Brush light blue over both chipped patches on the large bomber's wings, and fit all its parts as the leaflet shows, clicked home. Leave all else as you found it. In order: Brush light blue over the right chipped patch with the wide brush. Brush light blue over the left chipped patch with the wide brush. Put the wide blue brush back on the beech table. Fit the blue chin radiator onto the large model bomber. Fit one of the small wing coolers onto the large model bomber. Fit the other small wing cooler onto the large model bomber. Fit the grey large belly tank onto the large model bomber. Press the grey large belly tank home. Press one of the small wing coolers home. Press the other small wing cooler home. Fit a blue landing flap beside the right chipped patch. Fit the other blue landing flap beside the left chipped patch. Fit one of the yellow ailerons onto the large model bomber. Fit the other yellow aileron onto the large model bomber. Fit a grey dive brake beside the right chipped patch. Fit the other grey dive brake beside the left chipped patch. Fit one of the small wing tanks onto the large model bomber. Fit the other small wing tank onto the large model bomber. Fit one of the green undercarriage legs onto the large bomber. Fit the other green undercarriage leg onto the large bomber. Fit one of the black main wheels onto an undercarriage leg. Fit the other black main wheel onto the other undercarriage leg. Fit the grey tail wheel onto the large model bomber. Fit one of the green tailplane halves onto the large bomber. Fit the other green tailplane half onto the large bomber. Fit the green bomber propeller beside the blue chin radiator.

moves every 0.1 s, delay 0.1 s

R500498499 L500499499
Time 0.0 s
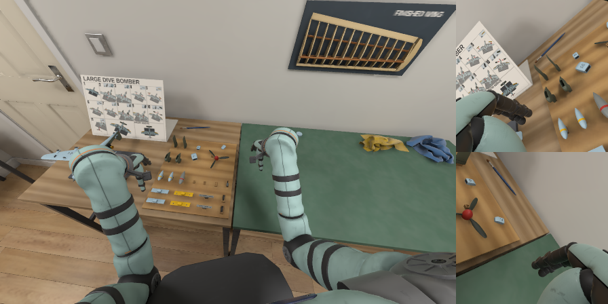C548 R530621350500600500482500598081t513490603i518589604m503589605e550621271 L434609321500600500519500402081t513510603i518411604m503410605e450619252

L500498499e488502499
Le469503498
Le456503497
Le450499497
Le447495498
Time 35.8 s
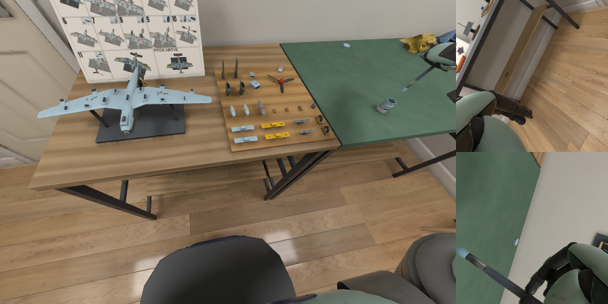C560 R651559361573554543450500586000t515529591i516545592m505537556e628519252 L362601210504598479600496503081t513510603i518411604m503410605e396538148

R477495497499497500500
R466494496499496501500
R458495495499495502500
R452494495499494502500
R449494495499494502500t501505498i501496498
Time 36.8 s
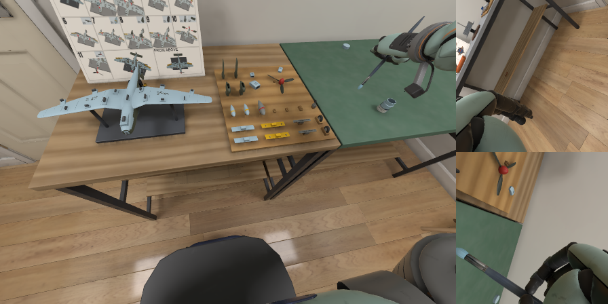C560 R605555358561560552435500576000t515529590i516545593m506537554e628518253 L362601210504598479600496503081t513510603i518411604m503410605e396538148

R448494495499494502500t500505497i500495497
R448494495499494502500t500503498i500497498
R449494495498494502500m500500501
R449493495498493502500m500500502e489506530
R448493495498493502500e486505532
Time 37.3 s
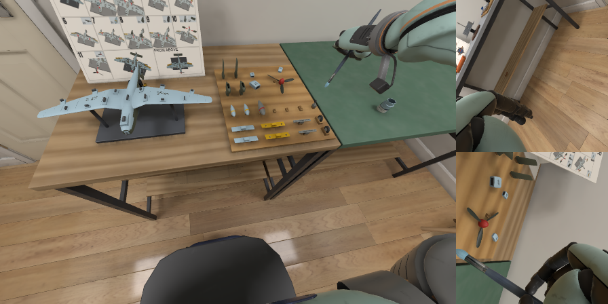C560 R576552356553563557427500568000t515529590i516545592m506537553e625522264 L362601210504598479600496503081t513510603i518411604m503410605e396538148

R448493495498494502500e484504533
R449494495498494502500e481505534
R449494495498493502500
R449494495498493502500
R449494495499494501500
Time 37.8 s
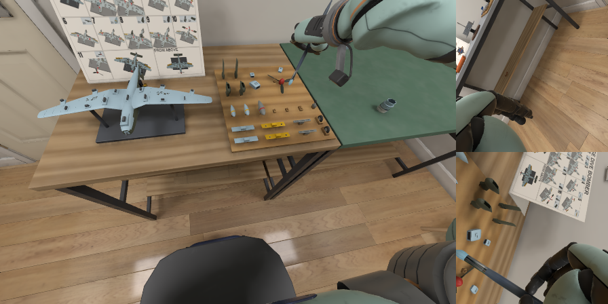C560 R547550353543567560419500558000t515529590i516545592m506537555e616524282 L362602210504598479600496503081t513510603i518411604m503410605e396538148

R449494495499494501500
R449493495498494502500
R449493495498494502500
R449493495498493502500
R449494495498493502500i501496498m500500501
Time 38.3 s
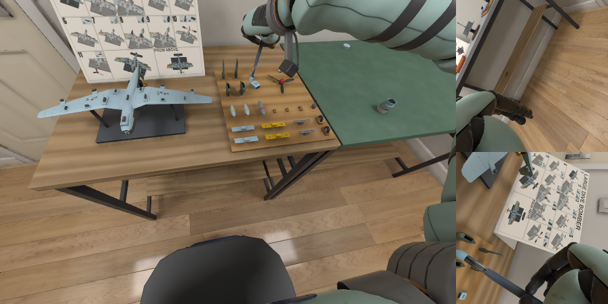C560 R519547351535570562413501549000t515529590i516545592m506537555e598525299 L362602210504598479600496503081t513510603i518411604m503410605e397538148

R449494495498493501500t500504498
R450494495499494501500t500505498i501495497m500500499
R450494495499494502500t500506498
R450493495498493502500t500506497i501494496m500500498
R450493495498493502500t500507497i501493496
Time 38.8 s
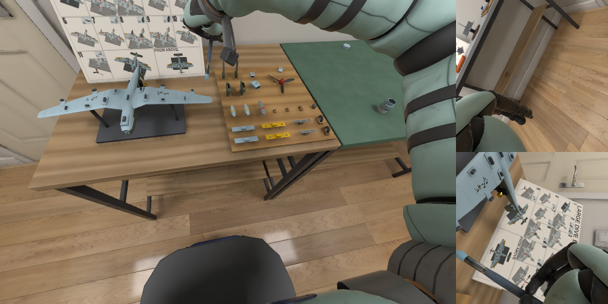C560 R490544349527574562408501538000t515529590i516545592m506537554e574523308 L363602210505598479600496503081t513510603i518411604m503410605e397538148

R450494495498493502500
R451495495498493501500m500500499
R454498496499494501500
R464507497499495502500
R476516498e481508499
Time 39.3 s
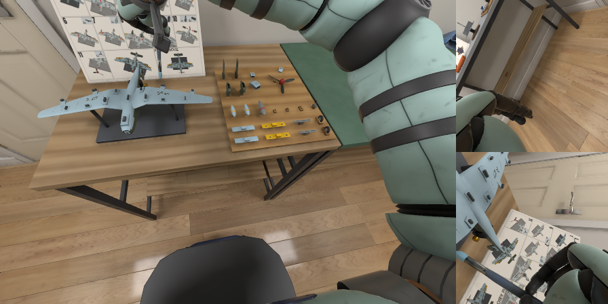C560 R463543347519577561404502528000t515529590i516545592m506537553e550523310 L363602210505598479600496503081t513510603i518411604m503410605e397538148

R488519499500498501500e490511501
R497517499e497512502
R500511499t500506497i501494496
Rt500504498i501496497
Rt500503499i501497498m500500501
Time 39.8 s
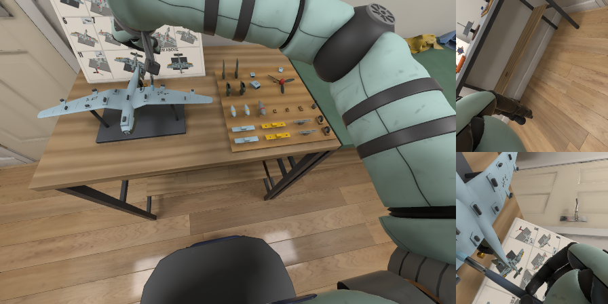C560 R457552346517577561403501525000t515529590i516545592m506537553e545528310 L363602210505598479600496503081t513510603i518411604m503410605e397538147

Rm500500502
Rm500500503
hold
R503498500
hold
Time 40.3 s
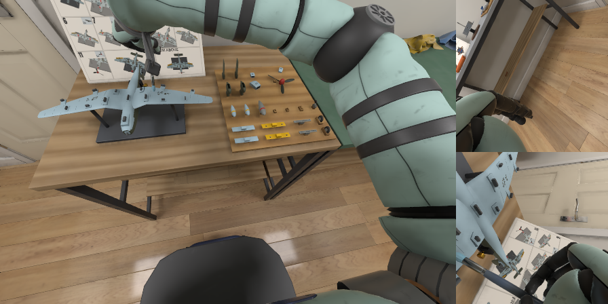C560 R457552346516577561403501525000t515529591i516545592m506537556e545528310 L363602210505598479600496503081t513510603i518411604m503410605e397538147

R503499499
R502499499
hold
hold
R497500498
R494503497500501501500
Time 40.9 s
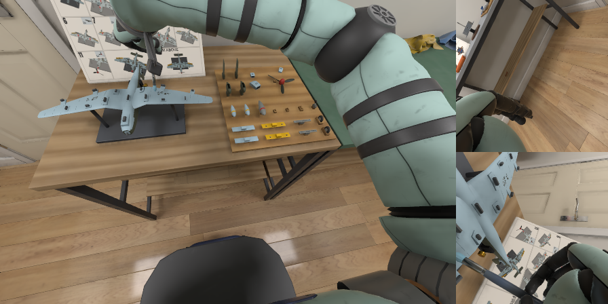C560 R458552347517577561403501525000t515529591i516545592m506537556e546528310 L363602210505598479600496503081t513510603i518411604m503410605e397538148

R497503498
R502502499
R506501500
R508501500
R510501500
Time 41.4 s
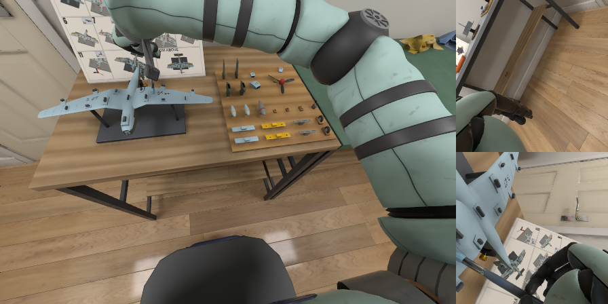C560 R457554346516577561403500526000t515529591i516545592m506537556e545529310 L363602210505598479600496503081t513510603i518411604m503410605e397538148

R511500501
R511500501
R511500501
R511500501
R511500501
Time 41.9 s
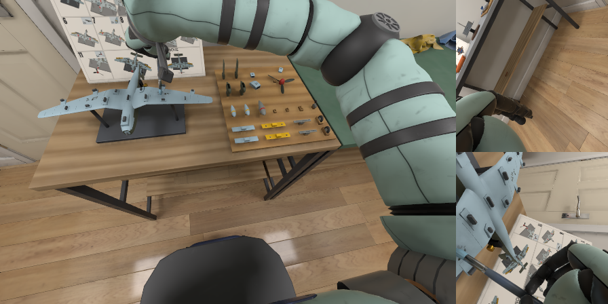C560 R462555347516577561403500526000t515529591i516545592m506537556e550530311 L363602210505598479600496503081t513510603i518411604m503410605e397538148

R511500501
R510500501
R508500503
R506499504
R501499504
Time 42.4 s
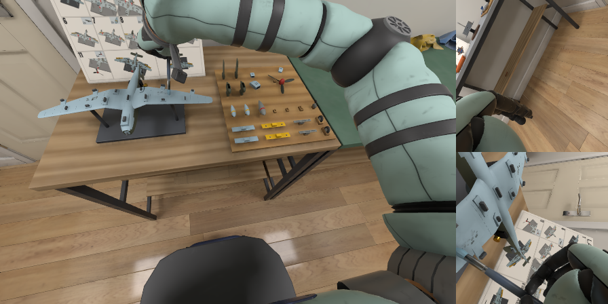C560 R467556349516577561403500526000t515529591i516545592m506537556e555531312 L363602210505598479600496503081t513510603i518411604m503410605e397538148

R496499502
R492498499
R491497498
R491497498
R491497497
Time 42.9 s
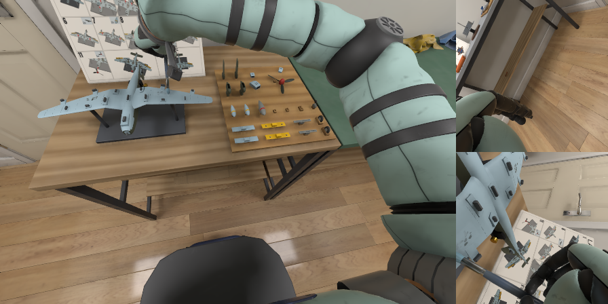C560 R464556350517577561403500526000t514529591i516545592m506537556e552531312 L363602210505598479600496503081t513510603i518411604m503410605e397538148

R492497497
R492498497
R491498497
R491497497
R494492498t502504498i500496497
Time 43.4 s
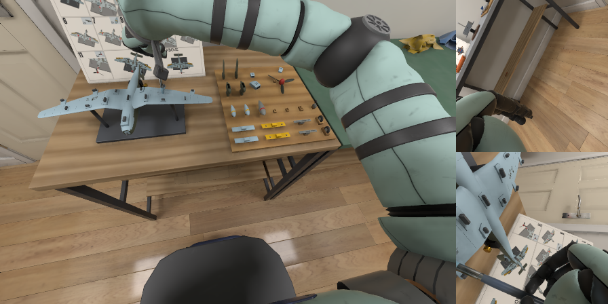C560 R458556349517577561403500526000t514529591i516545593m506537556e546530311 L363602210505598479600496503081t513510603i518411604m503410605e397538148

R497486498i500496498
R500479498
R501474499
R501473499
R501477499
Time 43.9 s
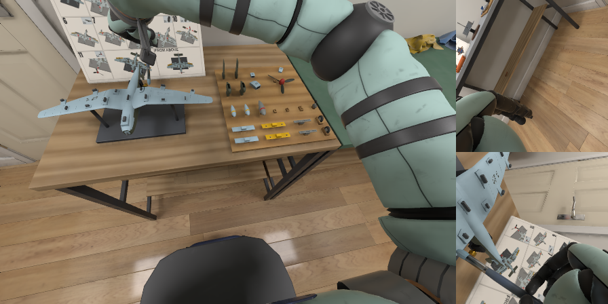C560 R456548348516577561403500526000t515529591i516545592m506537556e543526310 L363602210505598479600496503081t513510603i518411604m503410605e397538147

R501486499
hold
R502498499501500500500
R502498499
R503498499500499500500
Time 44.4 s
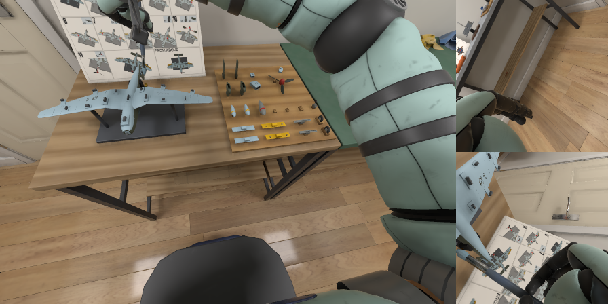C560 R456542348516577561403500526000t515529591i516545592m506537556e543523309 L363602210505598479600496503081t513510603i518411604m503410605e397538148

R511498498501497500500
R522499497502494500500
R535500496503490500500
R544499496504487499500
R549500496505485499500t501505498i501495497m500500499e558509499
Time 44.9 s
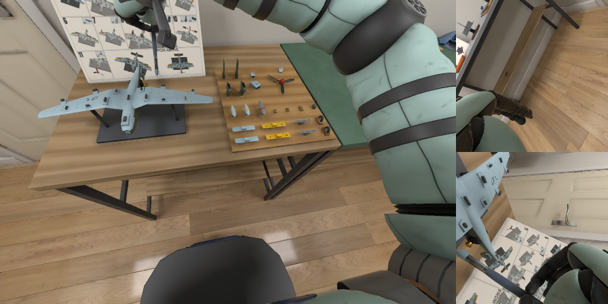C560 R465542347511575565401499517000t515529591i516545592m506537556e554525311 L363602210505598479600496503081t513510603i518411604m503410605e397538148

R552500495505484500500m500500498e561511494
R553500494504484500500t501506497i501494496e560515489
R553500495504485500500t501507497m500500498
R553500496505484500500i501494496
R554500496505484500500
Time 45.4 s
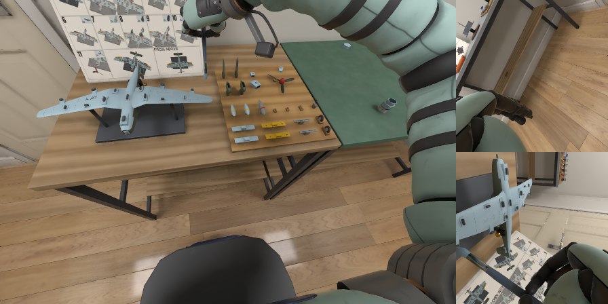C560 R491542345490568573401499488000t515529590i516544592m506537554e587532306 L363601209505598479600496503081t513510603i518411604m503410605e397537147

R554500496504484501500
R553500496504484501500
R549500497504486501500
R543500497504487502500
R533499498503490502500
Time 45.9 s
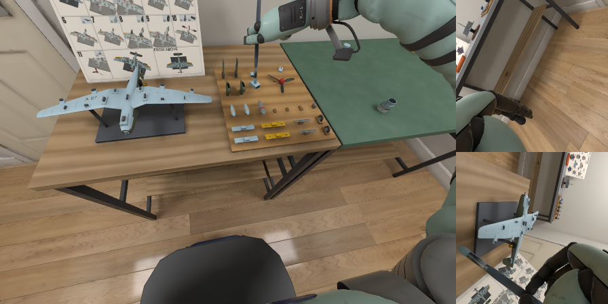C560 R518542343468561573409500459000t516529591i516544592m506537553e613537289 L362601209505598479600496503081t513510603i518411604m503410605e397537147

R523499499502493501500
R512499499
R504499499500499500500t500506497i501494497
Rt500504498i501496498
Rt500503498i501497498m500500501
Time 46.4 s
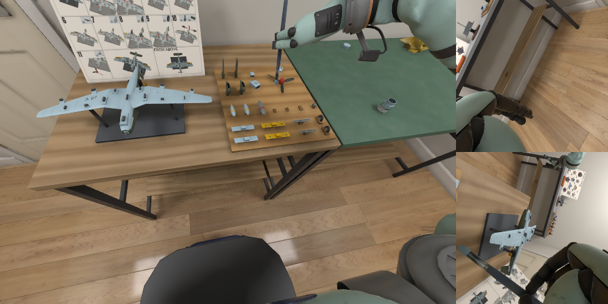C560 R529543343459558570414500449000t515529591i516544592m506537553e619539282 L362601210505598479600496503081t513510603i518411604m503410605e397537148

Rm500500502
hold
Rm500500502
R500499499
hold
hold
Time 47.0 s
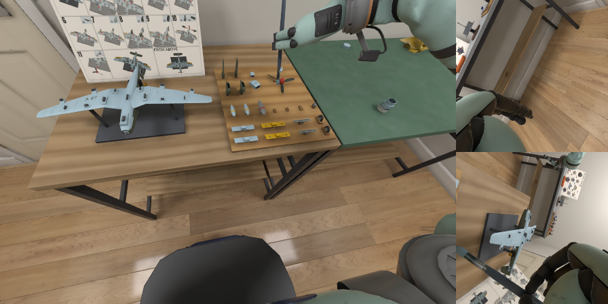C560 R528543343459558570414500449000t515529590i516545592m506537556e619539282 L362601210504598479600496503081t513510603i518411604m503410605e397537148

R500498498
B500495500
B500487500
B499478500
B499469500
B500461500
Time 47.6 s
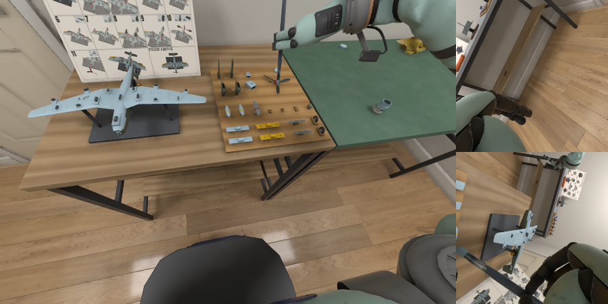C560 R529543342459558570414500449000t515529590i516545592m506537556e618539282 L363602210505598479600496503081t513510603i518411604m503410605e396537147

B500453500
B499447499
B499442499
B499437500
B499433500
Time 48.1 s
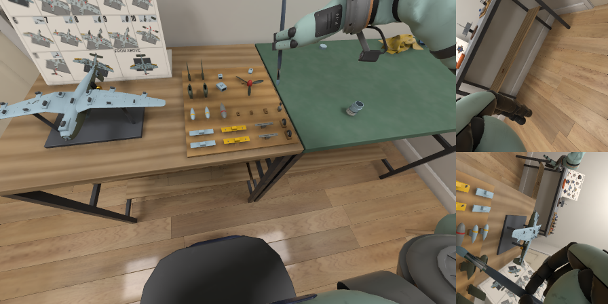C560 R529543342459558570414500449000t515529590i516545592m506537556e616539281 L363601210505598479600496503081t513510603i518411604m503410605e394537147

B499432500
B499431500
B499432499
B499434499
B499437500
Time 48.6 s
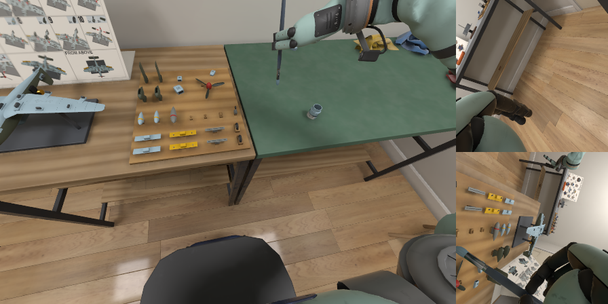C560 R528543342459558570414500449000t515529590i516545592m506537556e615539281 L362601210504598479600496503081t513510603i518411604m503410605e393537147

B499441500
B499447500
B499453500
B500461500
B500469500
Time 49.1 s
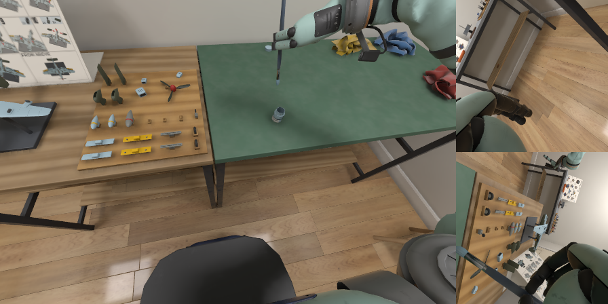C560 R528543342459558570414500449000t515529590i516545592m506537556e616539282 L362601209504598479600496503081t513510603i518411604m503410605e394537147

B499478499
B499487500
hold
hold
hold
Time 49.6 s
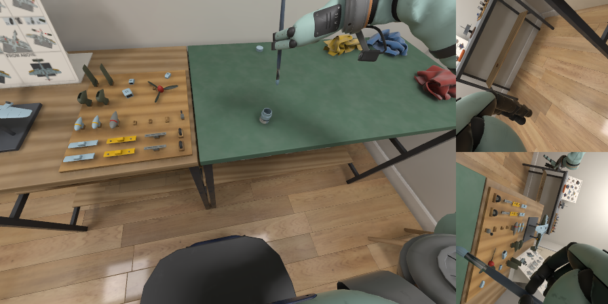C560 R528543342459558570414500449000t515529590i516545592m506537556e618539282 L362601209504598479600496503081t513510603i518411604m503410605e396538148

hold
hold
hold
hold
hold
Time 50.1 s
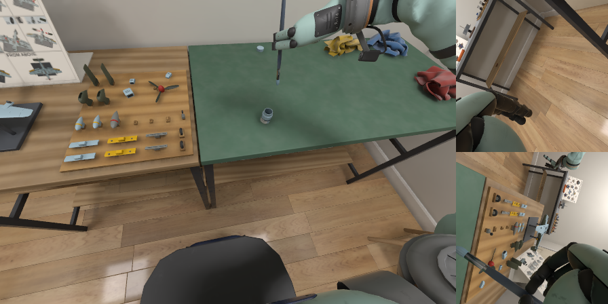C560 R528543342459558570414500449000t515529590i516545592m506537556e618539282 L362601210504598479600496503081t513510603i518411604m503410605e396537147

R504505501
R507513503
R506522502
R503529500
R501530499499500500500
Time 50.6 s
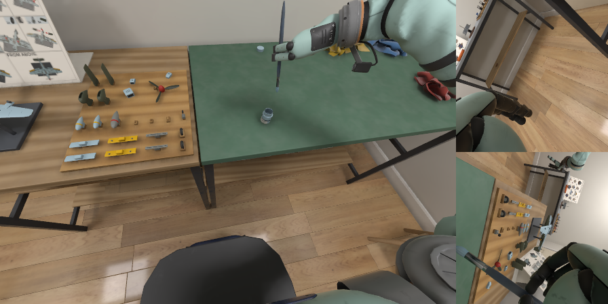C560 R530550343459558570414500449000t515529590i516545592m506537556e620542281 L362601210505598479600496503081t513510603i518411604m503410605e397537148

R501528499
R501522499
R500515499
R500507499
hold
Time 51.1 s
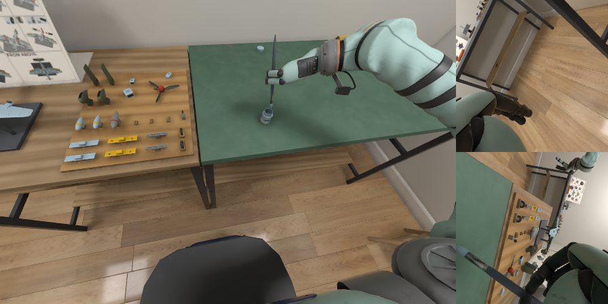C560 R530563343458558570414500449000t515529590i516545592m506537556e621548279 L362601210504598479600496503081t513510603i518411604m503410605e397537148

R501499499
hold
R500499499
R500501501
R500504503
R500506504500500499500
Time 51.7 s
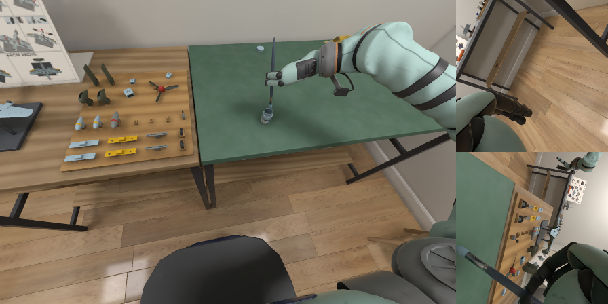C560 R530564344459558570414500449000t515529590i516545592m506537556e621549279 L362601210504598479600496503081t513510603i518411604m503410605e397537148

R500507503
R500508501e500502500
R501509499501501500500
R502511497
R502512496
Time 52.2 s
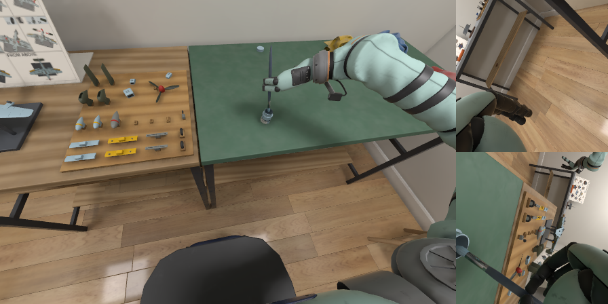C560 R531570345460558571414501450000t515529590i516545592m506537556e620551279 L362601210504598479600496503081t513510603i518411604m503410605e397538148

R502511496
R502509497
R501505498
R500499499
R500492500
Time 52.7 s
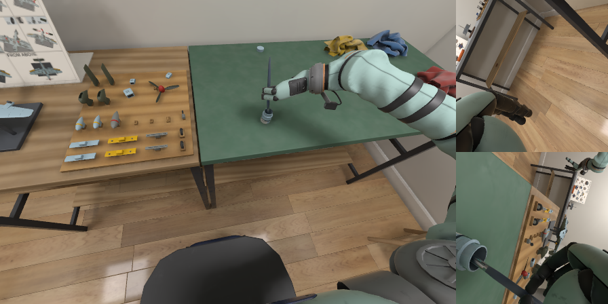C560 R531575344460558571414501450000t515529590i516545592m506537556e621554278 L362601210504598479600496503081t513510603i518411604m503410605e396538148

R499486501
R498483502
R498481502
R499478501
R500476499
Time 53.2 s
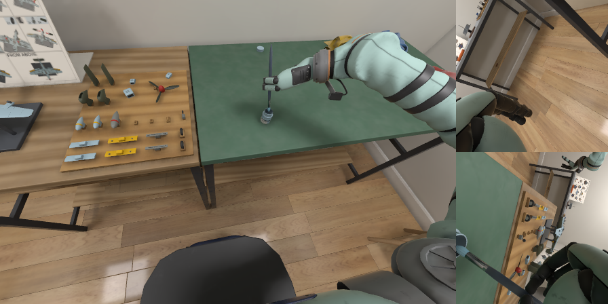C560 R530567346460558571414501450000t515529590i516545592m506537556e620551280 L362601210504598479600496503081t513510603i518411604m503410605e397538148

R501478499
R501483499
R501490499
hold
hold
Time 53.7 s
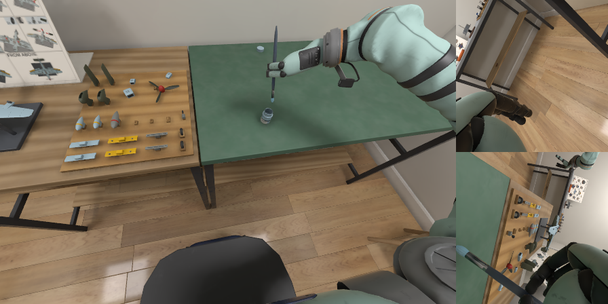C560 R530559346460558571414501450000t515529590i516545592m506537556e620547281 L362601210504598479600496503081t513510603i518411604m503410605e397538148

R500499499
R499498498
R493493494499499500500
R485486490498499499500
R476478485497498498500
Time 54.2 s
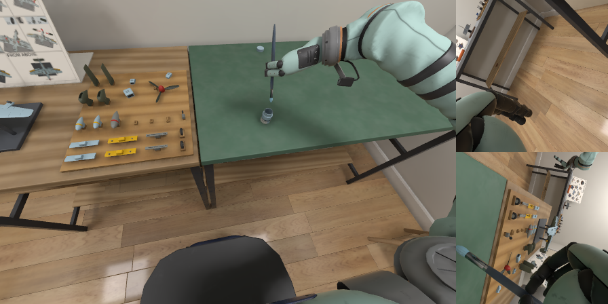C560 R528557344459559570414500449000t515529590i516545592m506537556e619547281 L362601210504598479600496503081t513510603i518411604m503410605e396537148

R470473480495497498500
R466471478495497497500
R465469477495497497500e476478523
R464468476495497498500e473478523
R464468476495498498500t499504498
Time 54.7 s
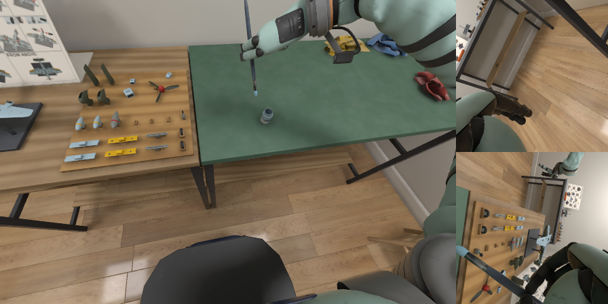C560 R511543333460567562416501445000t515529590i516545592m506537556e610538291 L362601210504598479600496503081t513510603i518411604m503410605e397537147

R467470478495498497500i500497499
R471474481496497498500
R477479485497498499500
R485485489498499499500
R493492493
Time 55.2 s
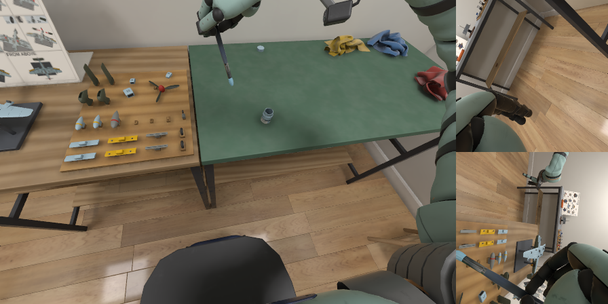C560 R495530323461574555418500443000t514529590i516545593m506537556e595527301 L363601209505598479600496503081t513510603i518411604m503410605e397537147

R499497497
hold
hold
hold
hold
B500501500
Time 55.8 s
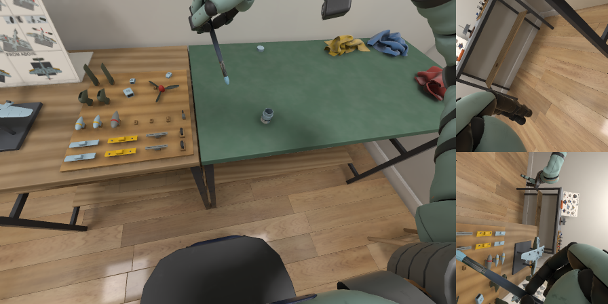C560 R493529322461574555418500442000t514529590i516545593m506537556e593525302 L363601209505598479600496503081t513510603i518411604m503410605e397537147

B501506500
B503513500
B505520500
B506527500
B507534500
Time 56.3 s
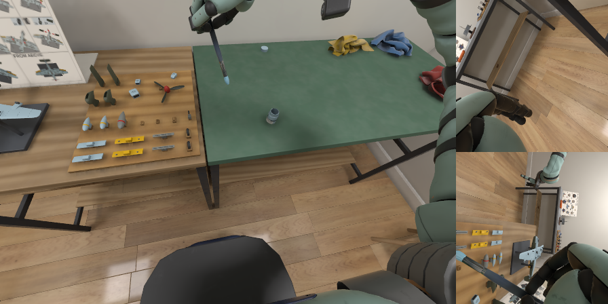C560 R493529322461574555418500442000t514529590i516545593m506537556e593526302 L362601210504598479600496503081t513510603i518411604m503410605e397537147

B509540500
B510545500
B511551500
Rt501503499i501496498 B512555500
B513559500
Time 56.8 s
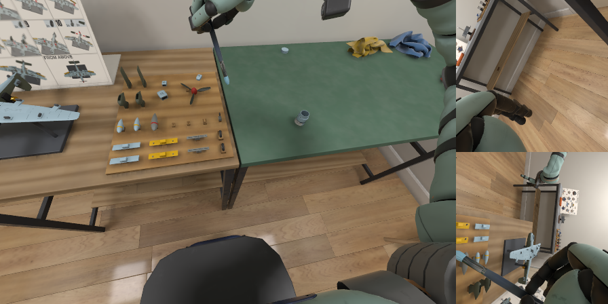C560 R493529322461574555418500442000t514529590i516545593m506537556e595526302 L362601209504598479600496503081t513510603i518411604m503410605e399537147

B514563501
B514566501
B515568500
B515569500
B515569500
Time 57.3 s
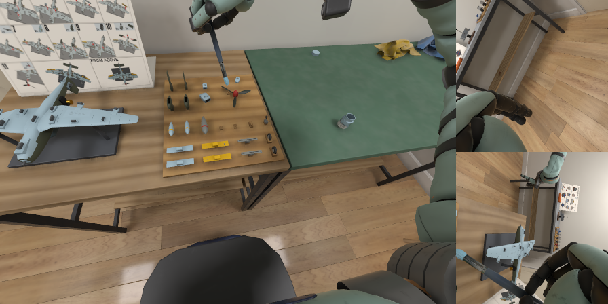C560 R493529322461574555418500442000t515529591i516545593m506537556e597526302 L362601209505598479600496503081t513510603i518411604m503410605e401537147

B515569500
B515569500
B515568500
B515565500
B514561501
